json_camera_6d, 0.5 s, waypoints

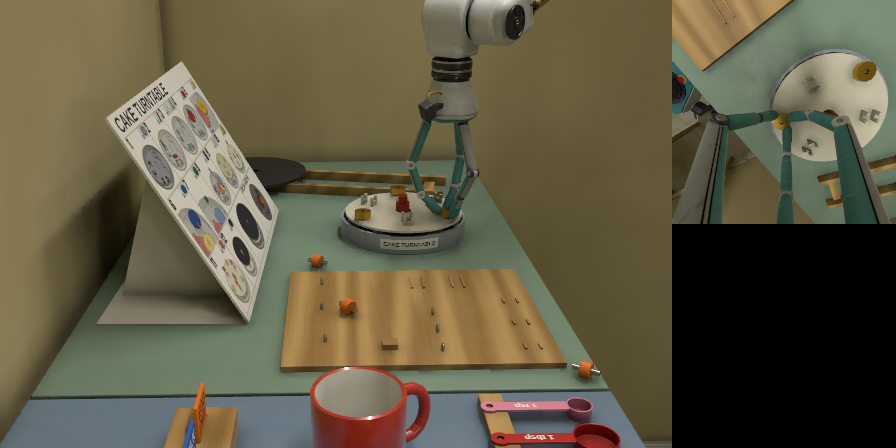R 172 -24 1225, 1 94 34, -48 -30 83, 17, tips 0 -17 199, 10 6 197, -11 12 199. Base. Camera 459, -1 -94 -35
{"arm": {"position": [0.172, -0.024, 1.225], "rotation": [-0.878, 0.171, -0.446, -0.478, -0.298, 0.826], "gripper": 0.017, "thumb": [0.000, -0.017, 0.199], "index": [0.010, 0.006, 0.197], "middle": [-0.011, 0.012, 0.199]}, "base": [0.000, 0.000, 0.000]}

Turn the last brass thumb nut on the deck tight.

{"arm": {"position": [0.179, -0.030, 1.223], "rotation": [-0.852, 0.191, -0.487, -0.523, -0.287, 0.803], "gripper": 0.021, "thumb": [0.000, -0.020, 0.199], "index": [0.011, 0.006, 0.198], "middle": [-0.013, 0.013, 0.199]}, "base": [0.000, 0.000, 0.000]}
